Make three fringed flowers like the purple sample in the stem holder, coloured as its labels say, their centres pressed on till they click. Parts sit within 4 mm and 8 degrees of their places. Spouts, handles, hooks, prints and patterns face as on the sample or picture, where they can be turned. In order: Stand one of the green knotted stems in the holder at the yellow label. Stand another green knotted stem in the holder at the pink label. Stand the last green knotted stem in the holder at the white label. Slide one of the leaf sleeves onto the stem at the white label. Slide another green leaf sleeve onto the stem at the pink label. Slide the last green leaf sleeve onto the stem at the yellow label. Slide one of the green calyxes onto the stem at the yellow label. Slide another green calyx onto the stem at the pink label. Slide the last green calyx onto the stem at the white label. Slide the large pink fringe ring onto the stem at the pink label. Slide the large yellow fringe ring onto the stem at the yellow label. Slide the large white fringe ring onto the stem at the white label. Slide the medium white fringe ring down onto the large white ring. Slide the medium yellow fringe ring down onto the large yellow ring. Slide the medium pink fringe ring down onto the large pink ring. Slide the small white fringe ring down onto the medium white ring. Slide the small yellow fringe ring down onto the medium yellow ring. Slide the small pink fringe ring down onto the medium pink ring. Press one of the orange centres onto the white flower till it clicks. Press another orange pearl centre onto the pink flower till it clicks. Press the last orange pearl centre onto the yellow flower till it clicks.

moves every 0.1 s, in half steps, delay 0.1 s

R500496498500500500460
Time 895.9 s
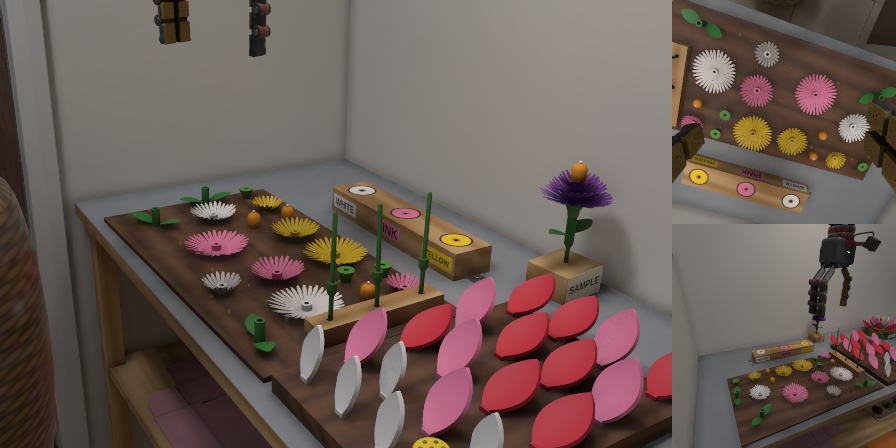C522 R466541498500600500420500560132e412410432

R500490498500500500460
R500478496500500500460
R505472492
R510476485500500500460
R534490481500502500460
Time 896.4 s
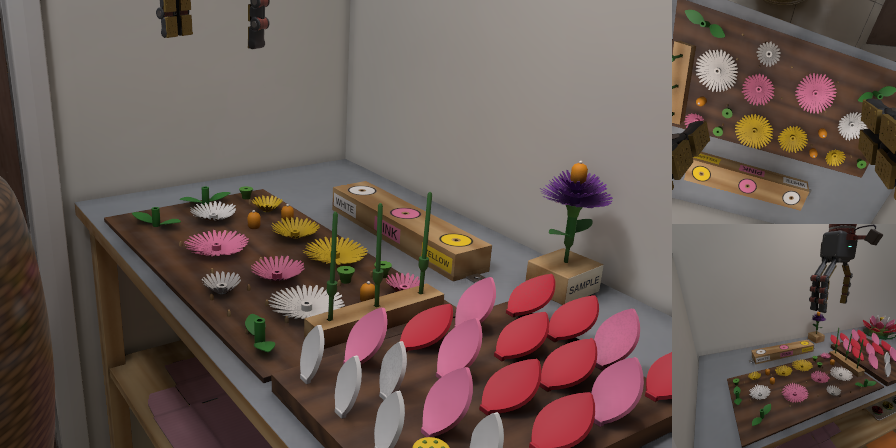C522 R466538497500600500420500560121e411410431

R562506480500502500460
R588522483500504500460
R600532486500504500460
R602538486500504500460
R600542486500506498460
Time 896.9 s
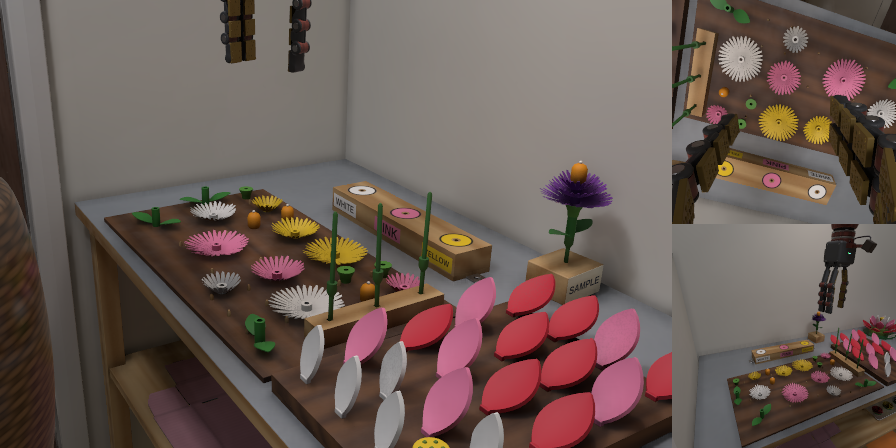C522 R485542494499600500422499562076e420413434

R598546488500506498460
R596548489500506498500
R596552489500504498500
R594556489500504498500
R590560487500506496500
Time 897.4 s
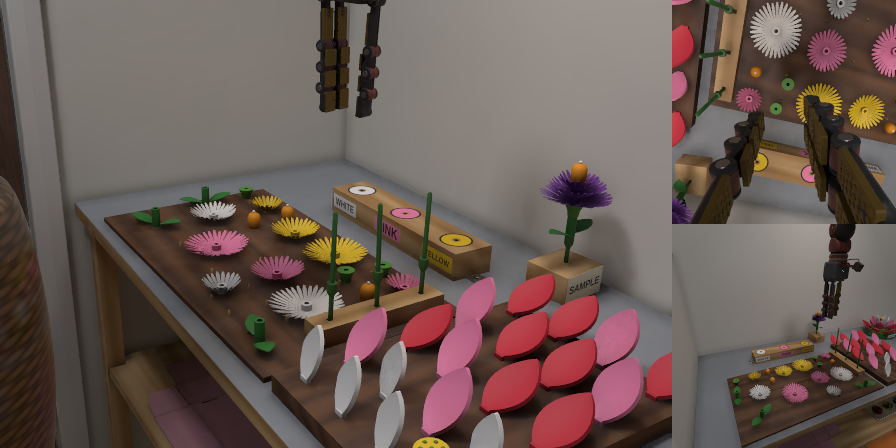C522 R511555491499600500425499566032e440423442

R586562486500506496500
R582568486500506498500
R578574486500504498500
R568582485500504498500
R556586481500504496500
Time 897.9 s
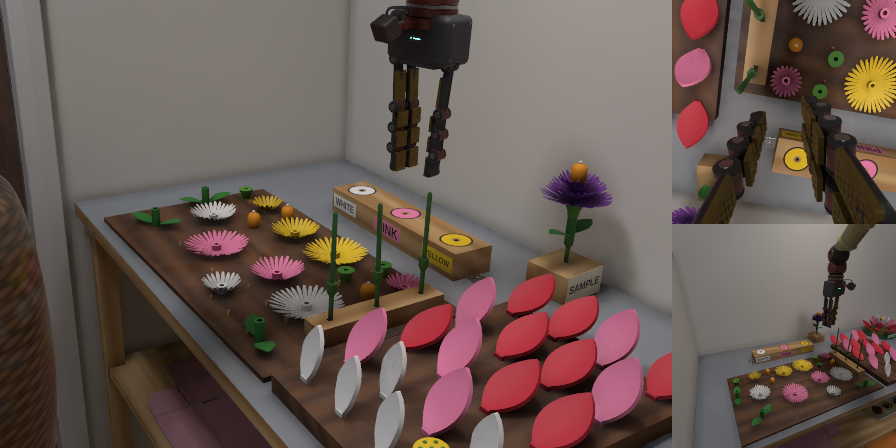C522 R533574487499600500428499569032e460439446

R538590480500504496500
R520590478500504496500
R504574480
R495550485
R493524491
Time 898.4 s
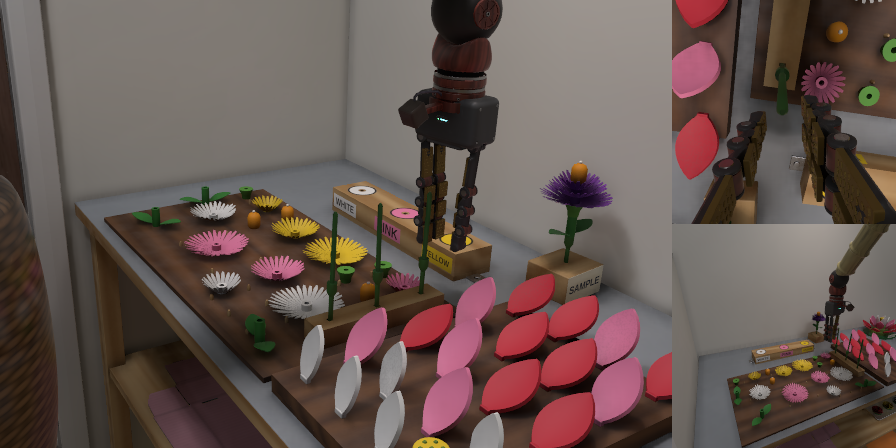C522 R541596482499600500430500572032e472454447

hold
hold
hold
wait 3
R494494499
hold
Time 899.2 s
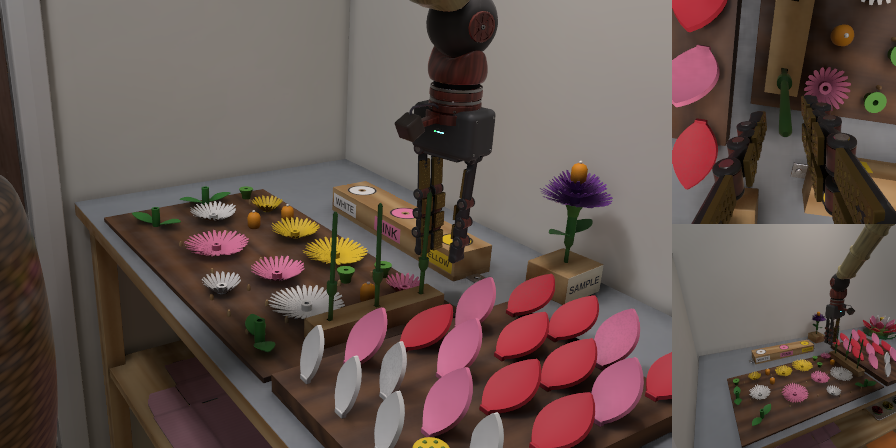C522 R540598482500600500430500572032e473456448

R496494500
hold
hold
R489506491
R478514482
R470516475
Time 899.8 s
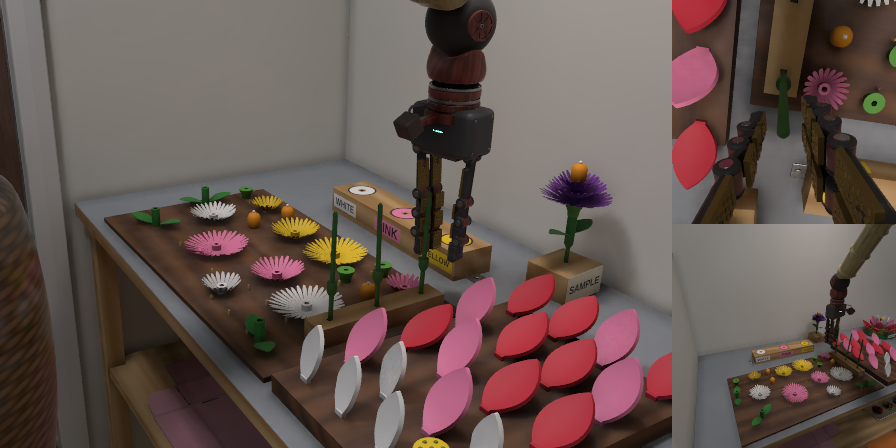C522 R540598481500600500430500572032e472455447

R472508475500502500500
R478502482
R485500488
hold
hold
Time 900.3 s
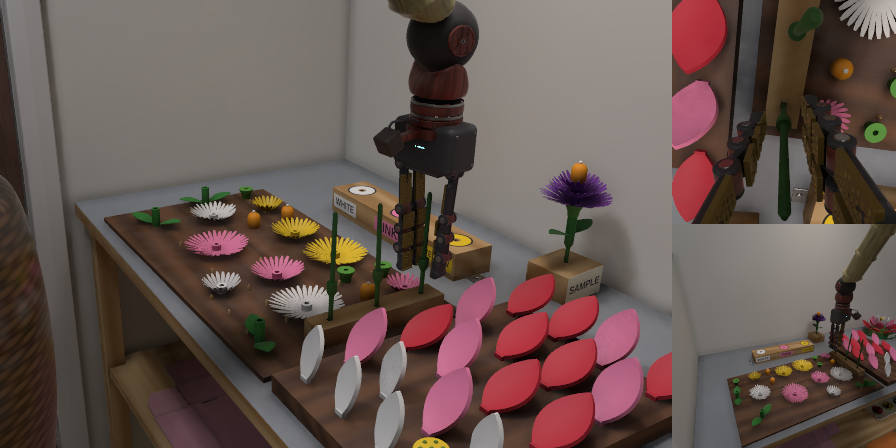C522 R534601476500600500431500572032e471454445

R498496500500500500477
hold
hold
hold
hold
hold
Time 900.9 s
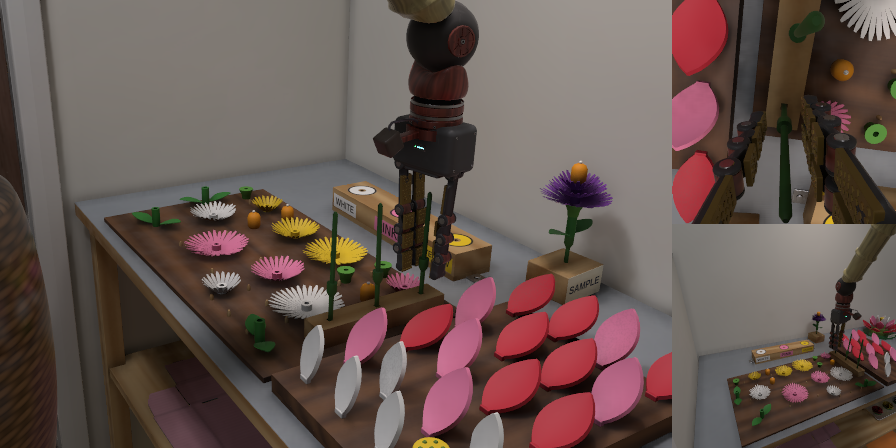C522 R534602476500600500431500572030e471454445

hold
hold
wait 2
R496496500500500500497
hold
hold
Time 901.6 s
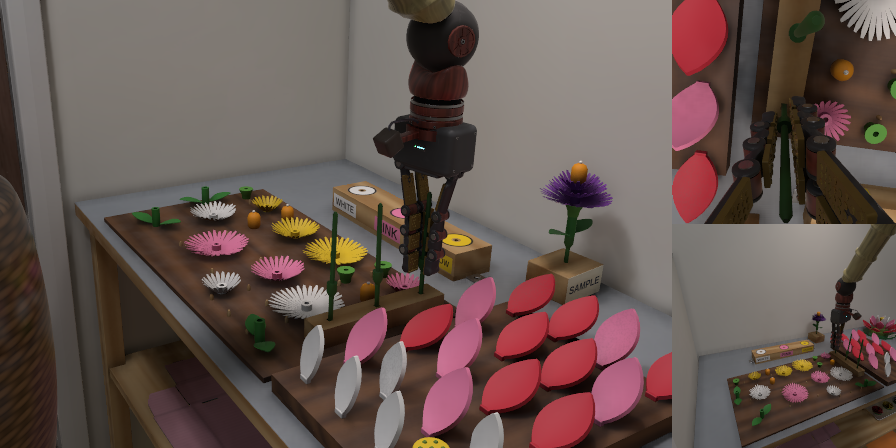C522 R534602476500600500431500572011e471454445

hold
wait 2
R498484500
R498470500
R498452500
R498446504
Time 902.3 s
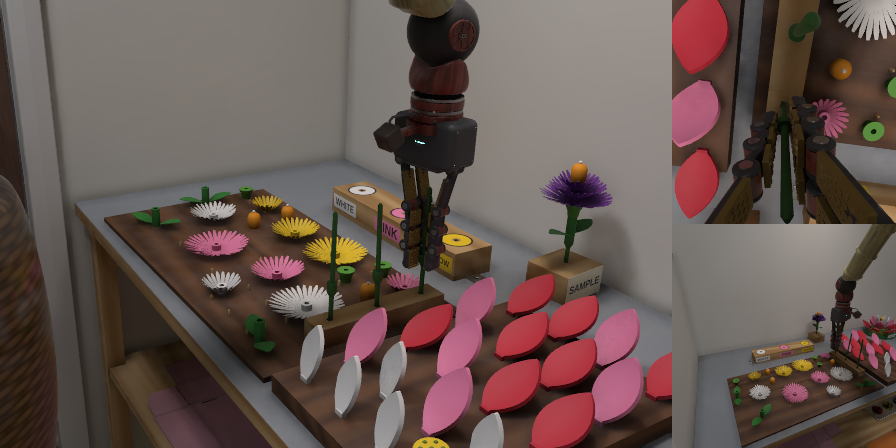C522 R534599476500600500431500572010e470452445

R506442521
R510448543500502500500
R521462570500506500500
R525478589500510500500
R529492597500512500500
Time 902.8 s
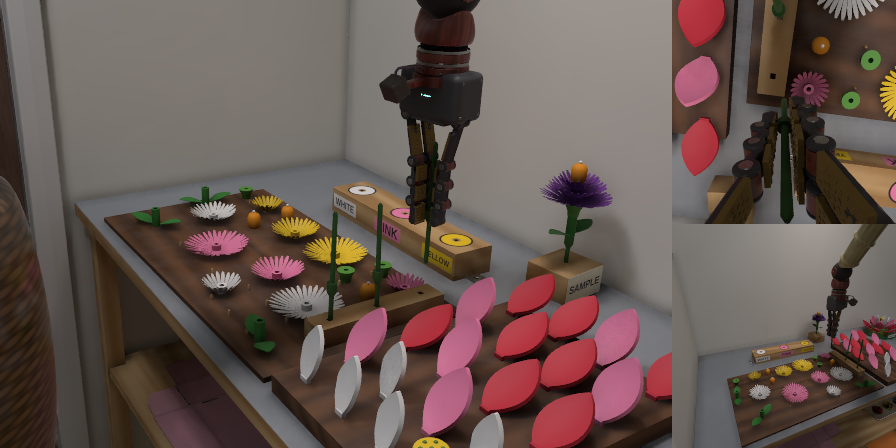C522 R537587484500600500432500574010e467448447

R531498595500512500500
R531504590500510500500
R530504579502510498500
R525502557502506498500
R515500532
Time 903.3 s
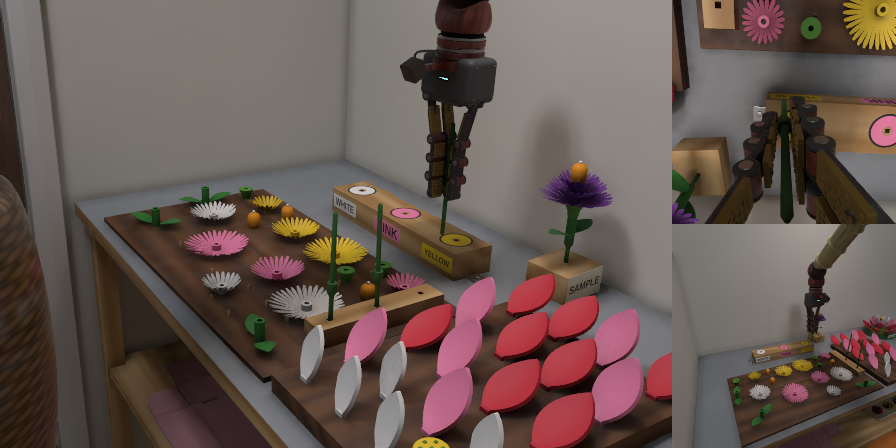C522 R545587508499600499440500580010e471461460

R507498513
hold
hold
hold
R506504505502500498500
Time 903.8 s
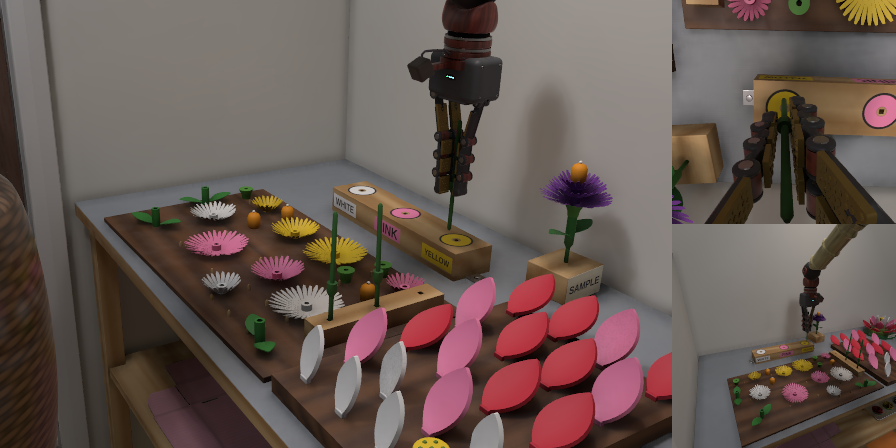C522 R548588513500600500440500580010e473464462

R513512509504500496500
R513516509504500496500
R509514507504500496500
R502512504
R498512502
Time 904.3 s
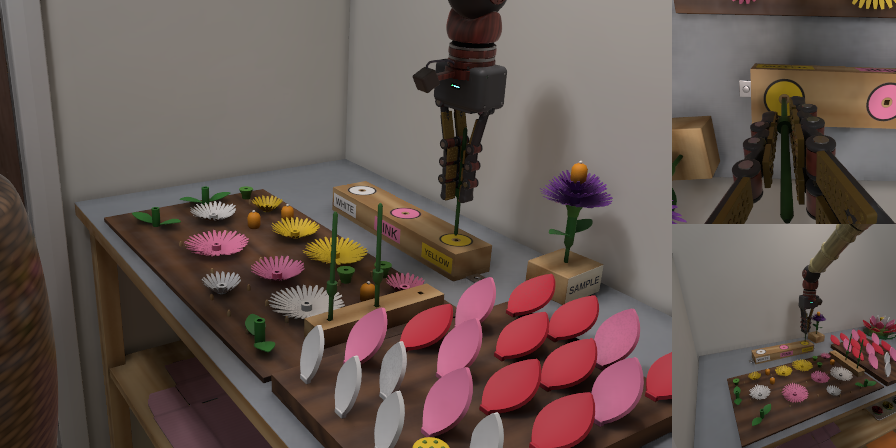C522 R551591515501600503440499580010e474467462

R498512500
R498514498
R498518500
R496524500
R496526500
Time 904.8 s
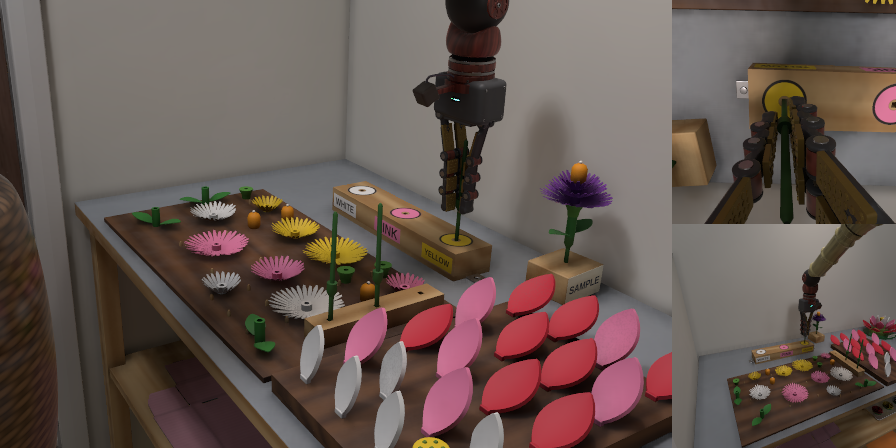C522 R551596515502600503440498580010e475470463

R496522500
R498512500
R496506498
hold
hold
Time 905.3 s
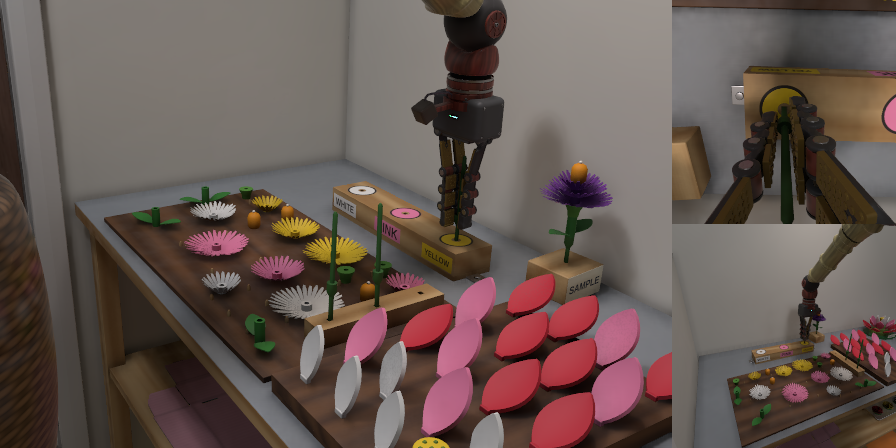C522 R551601515502600503440499580010e476474464

hold
R498496500498500500521
hold
hold
hold
